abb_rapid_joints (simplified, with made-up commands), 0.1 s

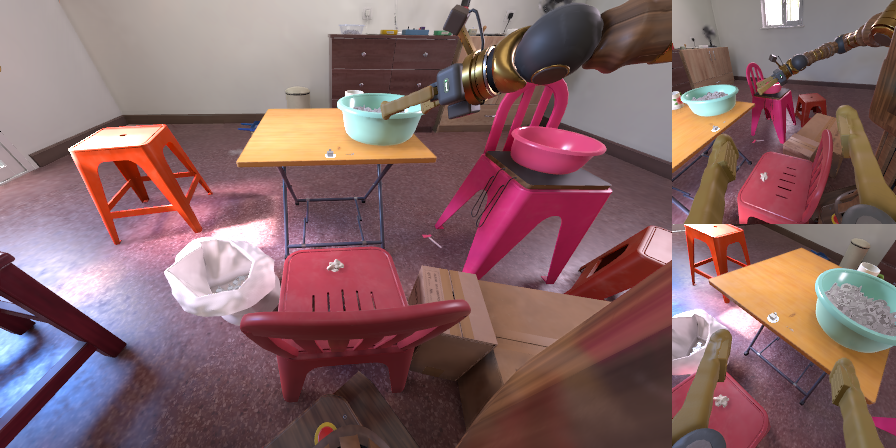R joints 128 105 34 125 20 30 63, 454 -445 684, 88 2 -47, -1 -100 -5, 100. L joints 119 21 19 90 55 -77 52, 458 66 791, -22 -97 -7, -95 20 23, 100. Torso joints 139. Camera 153 -51 791, 61 -46 -65, -59 -81 1
T_ROB_R: MoveAbsJ [128.3,105.0,33.7,125.4,20.2,29.8,62.8], v10, fine, tool0;
T_ROB_R: g_MoveTo 100.0;
T_ROB_L: MoveAbsJ [119.2,21.3,18.6,90.1,54.6,-77.2,51.6], v10, fine, tool0;
T_ROB_L: g_MoveTo 100.0;
Set_torso [138.9];

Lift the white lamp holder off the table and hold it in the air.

T_ROB_R: MoveAbsJ [133.4,83.9,19.2,118.3,8.2,32.6,93.1], v1000, fine, tool0;
T_ROB_L: MoveAbsJ [119.2,21.3,18.6,90.0,54.5,-77.3,51.7], v10, fine, tool0;
